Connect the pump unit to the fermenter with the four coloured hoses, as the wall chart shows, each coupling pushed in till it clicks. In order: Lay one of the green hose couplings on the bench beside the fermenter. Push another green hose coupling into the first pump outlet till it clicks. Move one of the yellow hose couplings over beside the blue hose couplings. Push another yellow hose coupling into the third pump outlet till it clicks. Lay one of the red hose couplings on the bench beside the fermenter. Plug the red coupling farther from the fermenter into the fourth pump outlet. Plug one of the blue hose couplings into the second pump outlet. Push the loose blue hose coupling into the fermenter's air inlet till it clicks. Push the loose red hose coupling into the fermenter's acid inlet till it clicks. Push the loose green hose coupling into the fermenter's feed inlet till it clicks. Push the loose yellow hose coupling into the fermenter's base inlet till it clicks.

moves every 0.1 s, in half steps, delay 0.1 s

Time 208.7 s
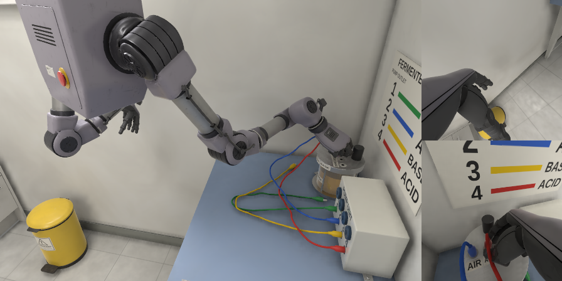C529 R611634463537585538565506424019t515530624i522564625m505564625r489541564l473538557e508599420 L403637518468588465480458412096t515512623i526395624m505394625r484394622l460398603e373608449

R509476511475500517500t500503500i500499500m500498500
R504482508482500511500t500506500i500496500m500494500
R500492503491500506500
R500498500t500505500i500496500m500494499
R502498501498500503500t500504500i500496500m500494499
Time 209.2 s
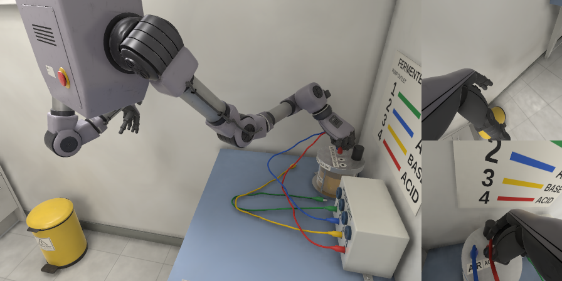C529 R612629465527594523564500423012t515533624i522562625m505560626r489540566l473537559e514592429 L403637518468588465480458412096t515512623i526395624m505394625r484394622l460398603e373608449

R502498501498500503500t500504500i500496500m500494500
R502500501498500503500t500505500i500496500m500501500
R500502500498500503500t501500500i500496500m500501500
R499504502498500503500i500496500
R497504498t500502499i500499500m500499499
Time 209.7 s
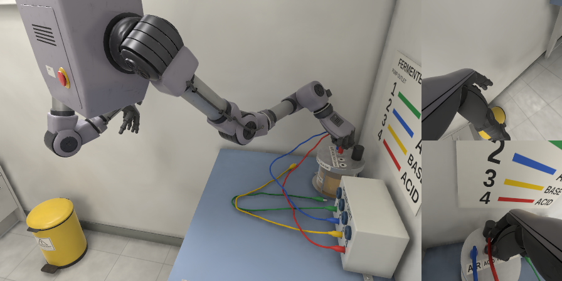C529 R612629465524595521565500424005t515537625i521557625m505558626r489540566l473537559e515590430 L403637518468588465480458412096t515512623i526395624m505394625r484394622l460398603e373608449

R494508495t501514496i500495498m500493497r500500498l500501499
R491516496t503526490i499490495m500488494r500500497l500500498
R491522499t504532485i499486493m500484492l500500497
R490530500m500484492r500500497
R487536501r500500497l500500498
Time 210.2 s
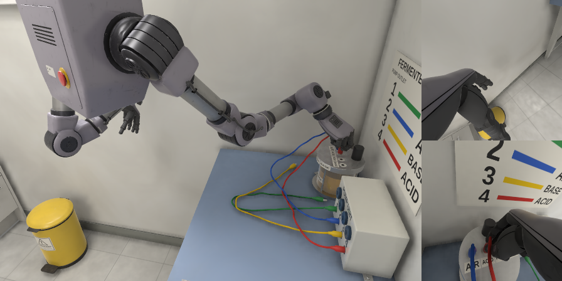C529 R611630464525595520564500424002t515540624i521556625m505558626r489540564l473537557e514591429 L404637518468588465480458412096t515512623i526395624m505394625r484394622l460398603e373608449

R484542501i499485494l500500498
R482546501r500500497l500500498
R484538501
R483538503r500501497l500501498
hold
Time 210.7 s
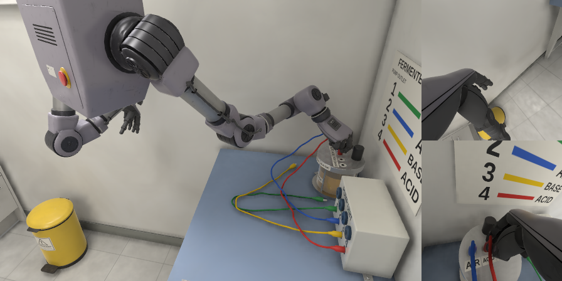C529 R611632464526594520564499423001t514542623i521557625m505559626r489540560l473537554e513592429 L404637518468588465479458412096t515512623i526395624m505394625r484394622l460398603e373608449

hold
R489524502r500501498l500501498
R494510501
R497502500
R500494500r500501499l500501499
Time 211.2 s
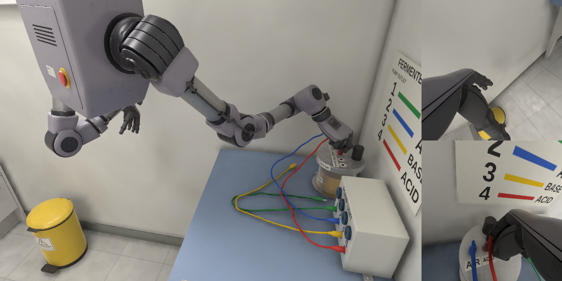C529 R611632465525595520564499424001t514543623i521558625m505559627r488542557l473539551e514592429 L404637518468588465480458412096t515512623i526395624m505394625r484394622l460398603e373608449

R503488500500500503500
R504484501
R503484502
hold
Ri499483493
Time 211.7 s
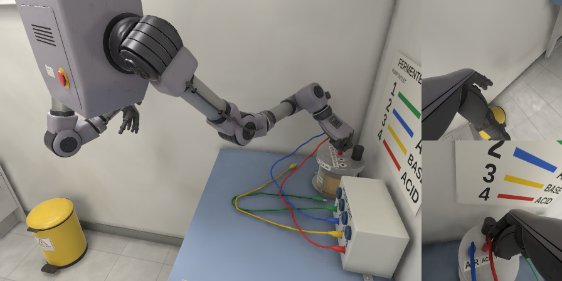C529 R611631464523595520564501424000t511548621i521558626m505555625r488543556l472540551e515591430 L403637518468588465480458412096t515512623i526395624m505394625r484394622l460398603e373608449

Rt507521489
hold
R502494504
Rt506515493i499490496m500488494
Rt505510496i499493497m500490495r500500501l500500501
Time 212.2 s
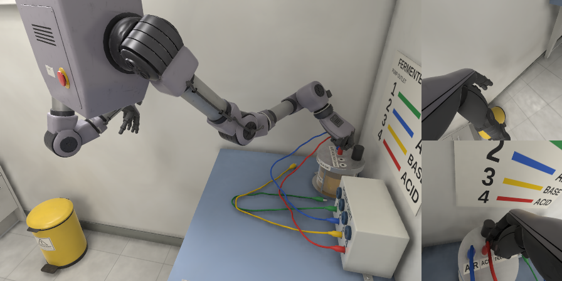C529 R611629464523595520564500423000t512551620i521553624m505556625r488543556l472540551e515590430 L403637518468588465480458412096t515512623i526395624m505394625r484394622l460398603e373608449

Rt505507497i500494498m500491496
Rt504497500i500501499m500498497r500499504l500499504
R498500506t503483503i501509500m500506499r500497507l501498506
R498498506t503477504i501513501m500510500r500499506l501498507
R496496502t504475505r500499506l500499505
R485490494t504477504r500500504
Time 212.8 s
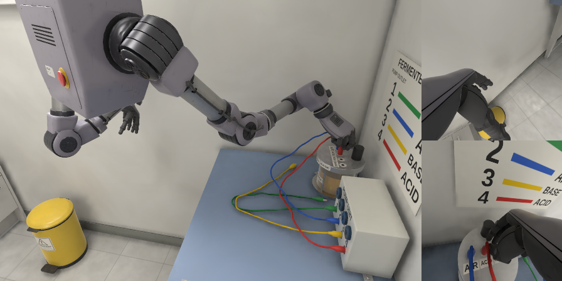C529 R611628464523595520565500424011t514537623i522563625m505564625r489541563l473538558e515590430 L403637518468588465480458412096t515512623i526395624m505394625r484394622l460398603e373608449

R468484479497494500500t503485501
R444476469490480497500
R424470475479466495500t499500500
R409474496470454493500t498506500
R420468511469450492500t498508500
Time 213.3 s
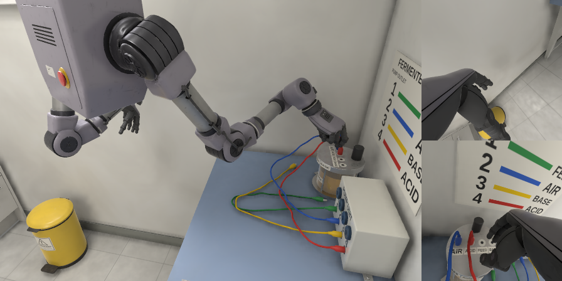C529 R598622459523596514577491437032t516520625i522567625m505567625r489540566l473538559e505600422 L403637518468588465480458412096t515512623i526395624m505394625r484394622l460398603e373608449

R446440506467446491500
R475426480466444492500
R491446444466444492500
R494488426469446492500
R493538435469448492500
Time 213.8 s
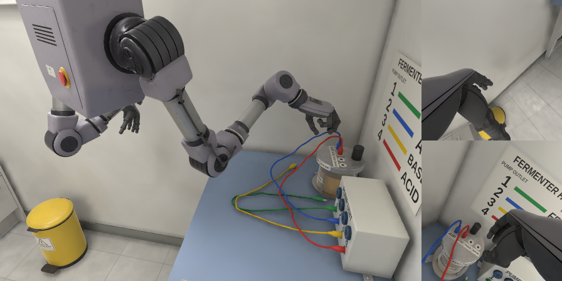C529 R588608452528596497595472488025t515526625i522567625m505567625r489540566l473538559e494607415 L404637518468588465480458412096t515512623i526395624m505394625r484394622l460398603e373608449

R495576456469448492500
R495596479469446492500
R496600492467446491500
R497604498467446491500
R497604500469446492500
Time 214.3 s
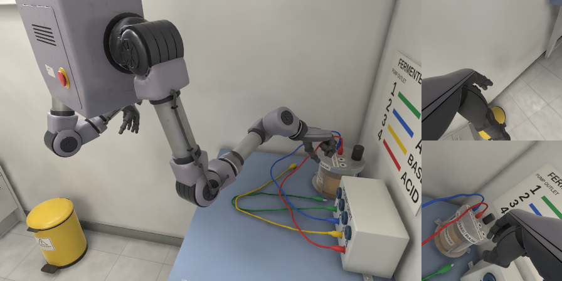C529 R587630443540590485584470544025t515527625i522567625m505567625r489540566l473538559e487611390 L403637518468588465480458412096t515512623i526395624m505394625r484394622l460398603e373608449

R498606499469446492500
R500600497471450492500
R504594498475454494500
R507578498481464496500
R510552500488478496500
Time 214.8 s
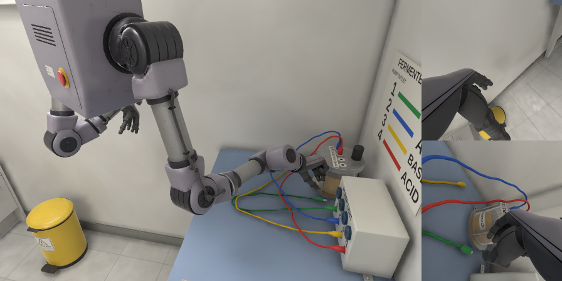C529 R587656442554582484552482584025t515527625i522567625m505566625r489540566l473538559e485610383 L403637518468588465480458412096t515512623i526395624m505394625r484394622l460398603e373608449

R506528499
R501514498499498502500
hold
R502498501500500500500
hold
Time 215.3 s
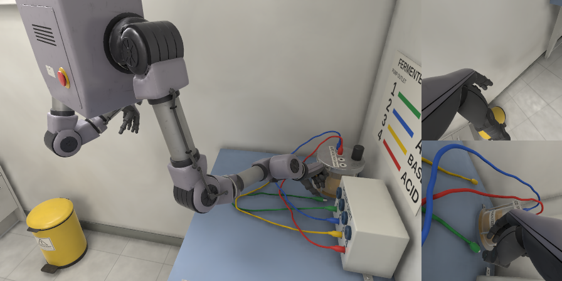C529 R589662442556581484546485587025t515527625i522567625m505567625r489540566l473538559e486610384 L403637518468588465480458412096t515512623i526395624m505394625r484394622l460398603e373608449

hold
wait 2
R501512498498500493500
R501524498495500484500
R500532500495500484500
R499536502495500486500
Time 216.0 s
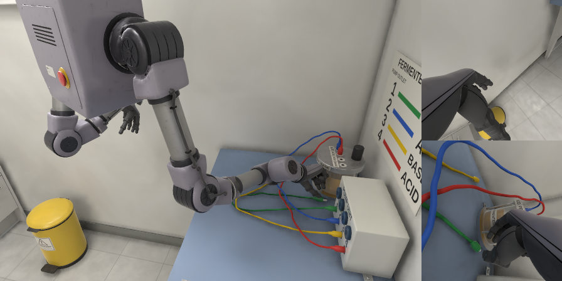C529 R589664442561577482546484588025t515527625i522567625m505567625r489540566l473538559e486611385 L403637518468588465480458412096t515512623i526395624m505394625r484394622l460398603e373608449

R499532502497498488500
R497526500499498492500
R498518499498498496500
R500510500498500496500t500502500i500498500m500498500
Rt500505500i499495500m500495500
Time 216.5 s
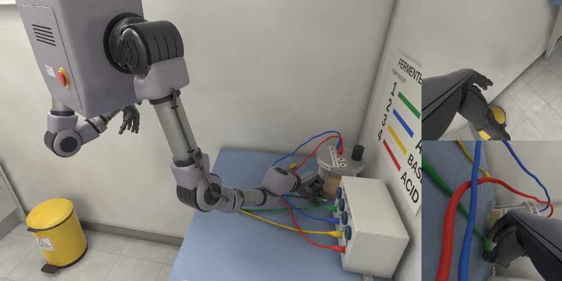C529 R589671442567571480544483588025t515527625i522567625m505567625r489540566l473538559e488610384 L403637518468588465480458412096t515512623i526395624m505394625r484394622l460398603e373608449

R498502499500500497500t501505500i499494500
R500502500499498494500t501506500i499494500m500495500
Rt501506500i499494500m500495500
R500500500500500497500t501505500i499494500m500495500
R498500499498500496500t501500500i500499500m500495500
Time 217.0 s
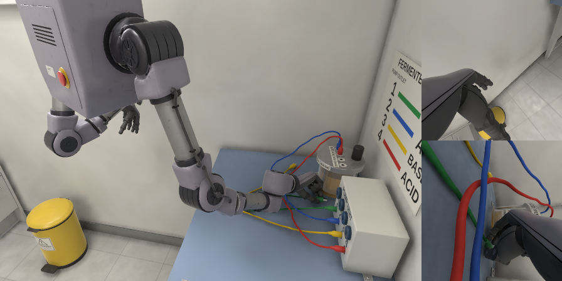C529 R589671442571568480542482589013t514532625i522560626m505560625r489540566l473538559e490609383 L403637518468588465480458412096t515512623i526395624m505394625r484394622l460398603e373608449

R498502499498500496500i500499499m500495500
R500502497498500496500t501507498i499494498m500498499
Rt502516495i499490497m500495497r500500498l500500499
R498500499500500497500t503523492i499487496m500492495r500500497l500500497
R498496499t503524492i499486495m500490495
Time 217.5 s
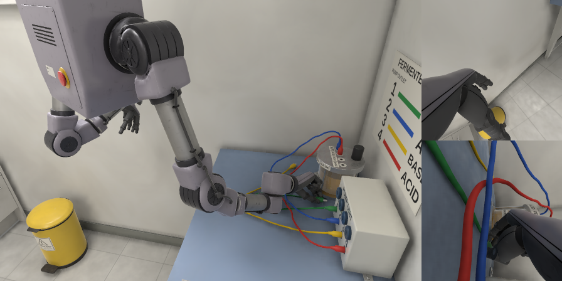C529 R589671442573565479542482589010t514533625i521558626m505557626r489540566l473538559e490609383 L403637518468588465480458412096t515512623i526395624m505394625r484394622l460398603e373608449

R497490500i499485495m500490495r500500497
R486476505t503518494i499486495m500492496r500500497l500500498
R475466507t503515495i499487495m500494497l500500498
R468462506t503516495i499486495r500500497l500500498
R470462508t503518494i499485495m500493497l500501498
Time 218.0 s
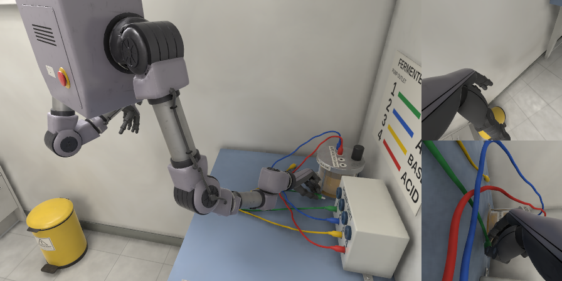C529 R586667443573565479541482589007t514535624i521559626m505556625r489540561l473538555e485610382 L403637518468588465480458412096t515512623i526395624m505394625r484394622l460398603e373608449

R482474504t504521492i499485494r500501497l500501498
R493490502t503516495i499487495m500495498r500501497l500501498
Rl500501498
Rr500501498
Rm500496498l500501499
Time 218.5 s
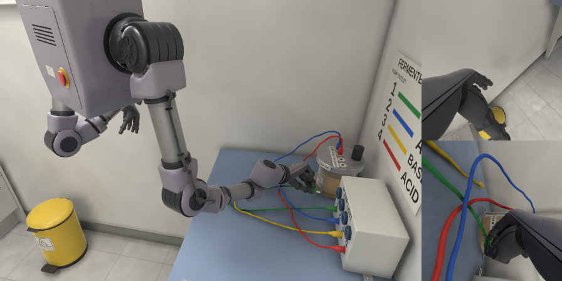C529 R582662444573565479542482589007t514534625i521559626m505555625r488541557l473539552e479611382 L403637518468588465480458412096t515512623i526395624m505394625r484394622l460398603e373608449

R500498500501502498500
R502488501504506501500
R502476501511508505500
R501464506520516510500
R502456507529524514500
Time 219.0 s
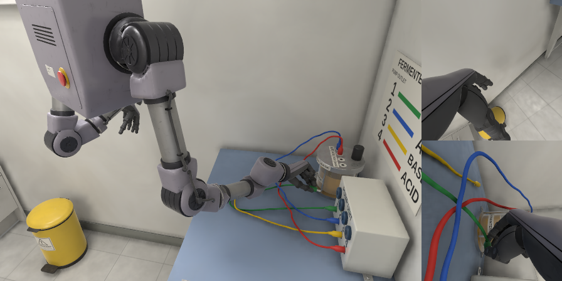C529 R582659444572567479545479587008t514534625i521559626m505555625r488542556l472540551e478611382 L403637518468588465480458412096t515512623i526395624m505394625r484394622l460398603e373608449

R503450510535530516500t504517494i499486495r500501500
R505446511537532514500i499487495
R506446509538532515500i499486495
R506448509538530515500t503516495i499487495m500497499
R504450508535530516500
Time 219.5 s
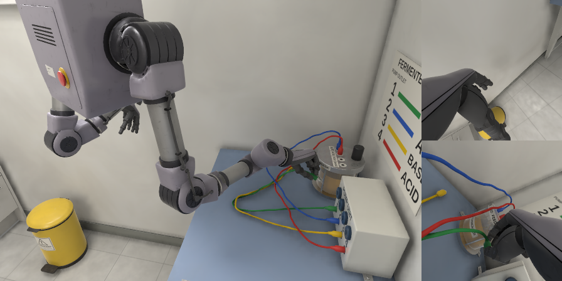C529 R582646446556582486569463562008t514534625i521558626m505555624r488543556l472540551e477612386 L403637518468588465480458412096t515512623i526395624m505394625r484394622l460398603e373608449

R504448508537532517500
R509450509535530516500t503519494i499486495m500496499
R511450508535530516500t504517495i499487496m500497499
R518454506535530516500i499487495
R524456505538532515500m500496498
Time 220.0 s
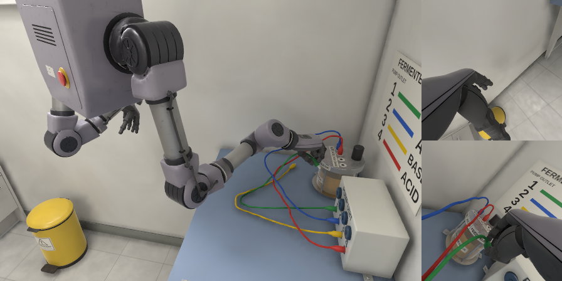C529 R583633449541591503588460526008t513534625i521558626m505556625r488543556l472540551e480612390 L403637518468588465480458412096t515512623i526395624m505394625r484394622l460398603e373608449

R533460502538532515500
R539468501535530516500t504517494m500497499
R544474497535530516500t504519494
R547480497537530517500t504518494
R549486494537532517500
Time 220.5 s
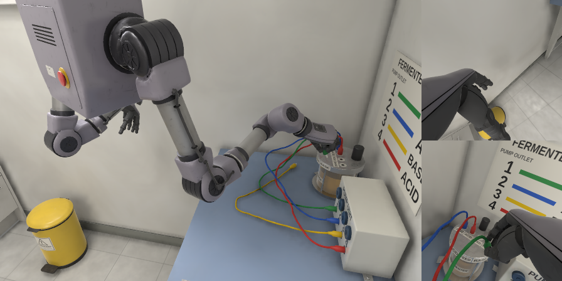C529 R592624451531592525595472487008t513534625i521558626m505556625r488543556l472540551e492610393 L403637518468588465480458412096t515512623i526395624m505394625r484394622l460398603e373608449

R549488494535530516500t505517494
R545492496534528515500t505519493i499486494m500496498
R541496495531524512500t505518494i499487495m500497499
R530504497521518508500t505517494
R518512499511510505500
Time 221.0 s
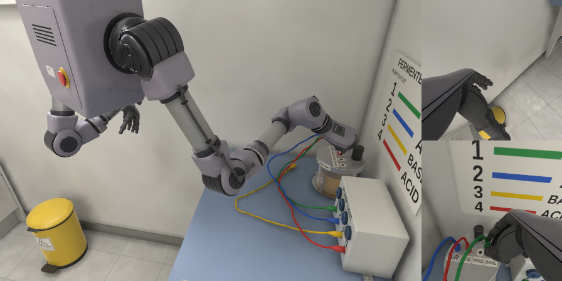C529 R604621450527584546590495456008t514534625i521558626m505556625r488543556l472540551e505605392 L403637518468588465480458412096t515512623i526395624m505394625r484394622l460398603e373608449

R507510500505504504500
R503504500
hold
hold
hold
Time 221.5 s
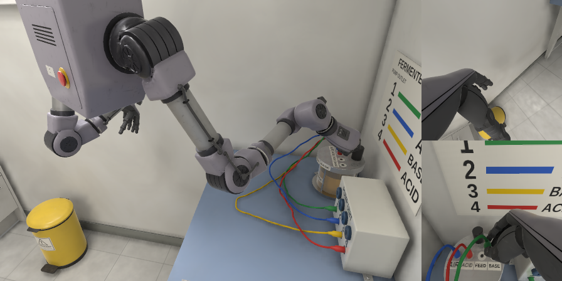C529 R607623450527582550588500452008t514534625i521558626m505556625r488543556l472540551e506604393 L403637518468588465480458412096t515512623i526395624m505394625r484394622l460398603e373608449

hold
hold
hold
R505508506503500500500
R512518514504500501500
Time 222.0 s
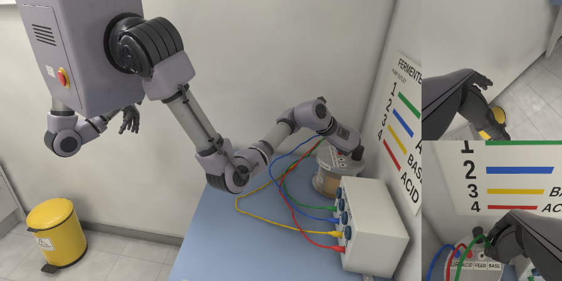C529 R607623450527582550588500452008t514534625i521558626m505556625r488543556l472540551e506604393 L403637518468588465480458412096t515512623i526395624m505394625r484394622l460398603e373608449

R511524518
R508524516502500501500
R506522509
R504520505
R500518500
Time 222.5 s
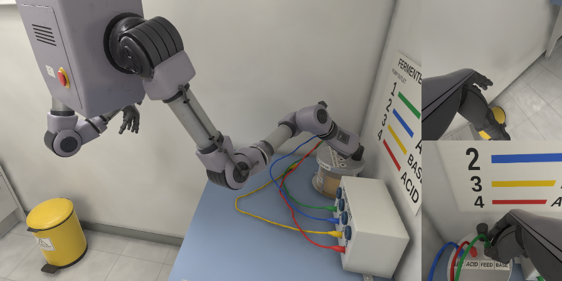C529 R609628454527581552588502452008t514534625i521558626m505556625r488543556l472540551e507604397 L403637518468588465480458412096t515512623i526395624m505394625r484394622l460398603e373608449

R498514499
R498512499
R498510499
R498510499
R497514498
